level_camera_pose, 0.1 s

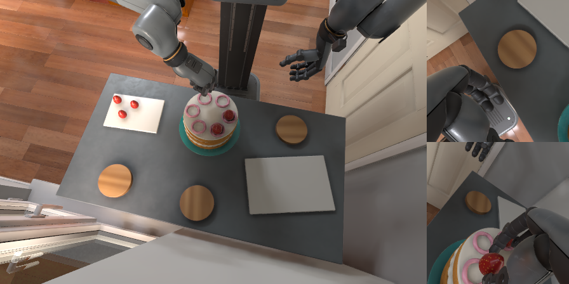R -31 563 369, 0 100 1, 93 1 -37, 15, tips 17 23 123, 25 64 125, 6 45 65, -13 42 58. L 232 546 423, -74 67 7, -67 -74 6, 51, tips 17 -13 123, 27 -80 124, 6 -81 124, -16 -80 121. Base. Camera 1614, 0 95 33, 100 0 0
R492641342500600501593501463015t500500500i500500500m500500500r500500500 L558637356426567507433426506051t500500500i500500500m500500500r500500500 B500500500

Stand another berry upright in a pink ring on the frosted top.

R503643340500600501595501469000t501507499i500494498 Li500499500
